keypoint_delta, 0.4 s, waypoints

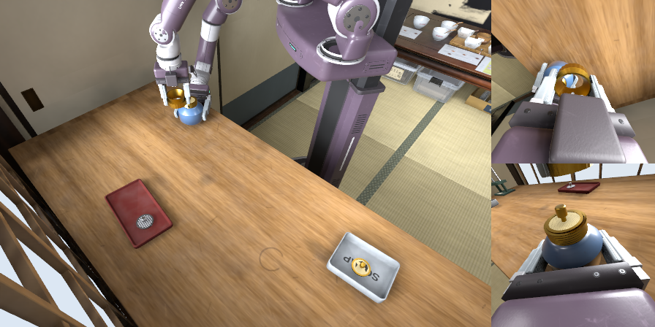R -183 665 826, -13 28 -95, -99 1 14, 92. L -208 562 771, -1 100 0, -99 -1 -13, 60. Camera 694, 2 75 66, 100 -2 0

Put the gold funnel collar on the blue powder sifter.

R500500500491500501509500499 L514499534524499468475499534
